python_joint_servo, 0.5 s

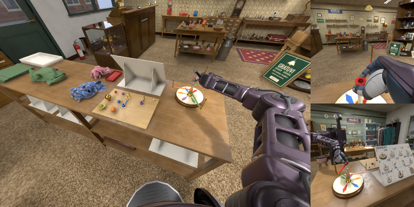R joints 82 57 -97 74 27 -39 127, 682 -391 180, 66 24 -72, 49 -85 16, 9, tips 15 25 104, 12 55 105, 5 38 53, -8 36 47, -18 35 43. Torso joints 688. Base. Head -10 47. Camera 130 -17 589, 67 -12 -73, -17 -98 0
arm.servo_j([1.430, 0.990, -1.684, 1.295, 0.471, -0.682, 2.222])
arm.gripper.move(0.009)
arm.move_thumb(0.015, 0.025, 0.104)
arm.move_index(0.012, 0.055, 0.105)
arm.move_middle(0.005, 0.038, 0.053)
arm.move_ring(-0.008, 0.036, 0.047)
arm.move_little(-0.018, 0.035, 0.043)
torso.move(0.688)
base.move(0.000, 0.000, 0.000)
head.move(-0.174, 0.820)

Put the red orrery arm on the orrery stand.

arm.servo_j([1.375, 0.972, -1.673, 1.266, 0.368, -0.647, 2.256])
arm.gripper.move(0.000)
arm.move_thumb(0.017, 0.054, 0.091)
arm.move_index(0.018, 0.026, 0.090)
arm.move_middle(0.005, 0.038, 0.052)
arm.move_ring(-0.009, 0.035, 0.047)
arm.move_little(-0.018, 0.034, 0.043)
